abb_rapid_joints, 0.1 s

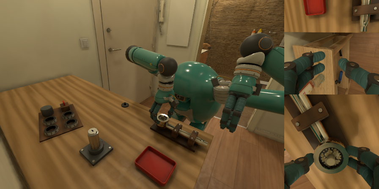R joints 152 30 -88 80 120 -87 96, 458 107 65, 0 2 -100, 96 -26 -1, 52, tips 0 -37 145, 12 32 146, -12 32 147. L joints 111 100 -28 119 -79 111 -126, 451 344 176, 42 11 -90, -90 -5 -43, 22, tips 0 20 145, 12 -19 146, -12 -19 146. Torso joints 282. Base. Camera 851 390 430, -60 -65 -46, -74 67 2
T_ROB_R: MoveAbsJ [151.6,29.8,-87.9,80.5,119.7,-87.3,96.3], vmax, fine, tool0;
T_ROB_R: g_MoveTo 51.7;
T_ROB_R: Set_thumb [0.0,-36.7,145.2];
T_ROB_R: Set_index [11.5,31.8,146.1];
T_ROB_R: Set_middle [-11.5,32.4,146.6];
T_ROB_L: MoveAbsJ [110.6,100.2,-28.1,119.4,-79.4,111.5,-125.6], vmax, fine, tool0;
T_ROB_L: g_MoveTo 22.1;
T_ROB_L: Set_thumb [0.0,20.1,145.3];
T_ROB_L: Set_index [11.5,-19.2,146.4];
T_ROB_L: Set_middle [-11.5,-19.2,146.4];
Set_torso [281.7];
Set_base [0.0,0.0,0.0];

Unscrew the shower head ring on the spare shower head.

T_ROB_R: MoveAbsJ [149.8,29.8,-84.6,80.1,117.3,-89.7,69.7], vmax, fine, tool0;
T_ROB_R: g_MoveTo 36.7;
T_ROB_R: Set_thumb [0.0,-8.2,136.4];
T_ROB_R: Set_index [11.5,12.6,141.5];
T_ROB_R: Set_middle [-11.5,12.4,141.6];
T_ROB_L: MoveAbsJ [111.0,99.9,-28.0,119.2,-79.4,112.0,-125.5], vmax, fine, tool0;
T_ROB_L: Set_thumb [0.0,20.1,146.0];
T_ROB_L: Set_index [11.5,-19.0,147.1];
T_ROB_L: Set_middle [-11.5,-19.0,147.1];
Set_torso [280.2];
Set_base [-0.1,0.0,0.0];
